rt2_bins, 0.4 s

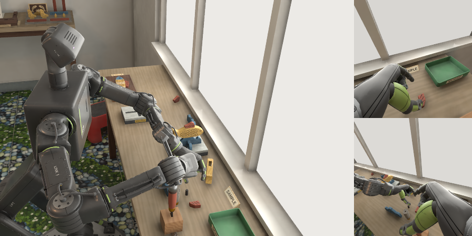R 449 -229 299, -32 62 -71, 89 46 0, 61, tips 16 -4 124, 15 99 126, 6 44 74, -10 40 66, -21 39 60. L 532 -105 125, 13 -50 -85, -98 -22 -2, 32, tips 15 -14 125, 15 -79 125, 6 -43 74, -10 -41 66, -22 -39 59. Base. Camera 386 -1199 1105, 5 84 -54, 100 -3 4

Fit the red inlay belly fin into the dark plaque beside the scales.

0 128 128 128 128 128 128 93 128 128 128 128 128 128 128 128 128 128 128 128 128 128 128 129 122 124 129 129 128 169 128 128 128 128 128 128 128 128 128 128 128 128 128 128 128 128 128 128
